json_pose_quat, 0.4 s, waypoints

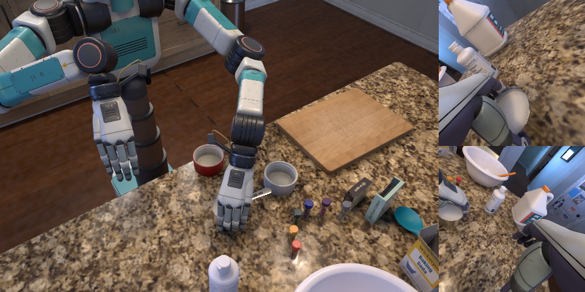R 521 -200 201, -1 1 -100, 96 -27 -1, 93, tips 15 -10 122, 21 103 119, 4 105 123, -13 106 120, -28 101 98. L 676 -36 30, 0 0 -100, -64 77 0, 72, tips 14 -5 122, 21 -99 121, 4 -87 123, -12 -90 120, -28 -91 104. Camera 1078 -328 774, -58 39 -71, 56 83 -1
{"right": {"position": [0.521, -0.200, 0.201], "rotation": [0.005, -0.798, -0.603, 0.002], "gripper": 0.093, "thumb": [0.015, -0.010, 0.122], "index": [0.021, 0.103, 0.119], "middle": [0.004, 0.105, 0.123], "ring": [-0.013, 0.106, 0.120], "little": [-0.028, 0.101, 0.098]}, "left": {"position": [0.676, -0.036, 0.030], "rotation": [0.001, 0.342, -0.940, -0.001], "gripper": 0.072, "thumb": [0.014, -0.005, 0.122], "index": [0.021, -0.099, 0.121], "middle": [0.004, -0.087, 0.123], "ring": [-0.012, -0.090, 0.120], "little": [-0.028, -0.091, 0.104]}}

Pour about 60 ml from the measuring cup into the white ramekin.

{"right": {"position": [0.520, -0.200, 0.201], "middle": [0.004, 0.104, 0.123]}, "left": {"position": [0.673, -0.022, 0.070], "rotation": [0.000, 0.346, -0.938, 0.002], "gripper": 0.057, "thumb": [0.017, -0.036, 0.118], "index": [0.020, -0.084, 0.123], "middle": [0.004, -0.076, 0.122], "ring": [-0.012, -0.088, 0.120], "little": [-0.028, -0.089, 0.105]}}
